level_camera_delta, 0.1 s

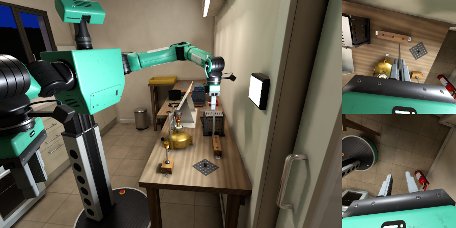R -282 242 276, 0 100 -1, 28 0 -96, 34. L 200 299 848, 0 100 0, -15 0 -99, 4. Base. Camera 566, -2 36 93, 100 5 0

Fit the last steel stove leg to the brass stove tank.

R500500500500500500500 L469480524500500500496 B500500500
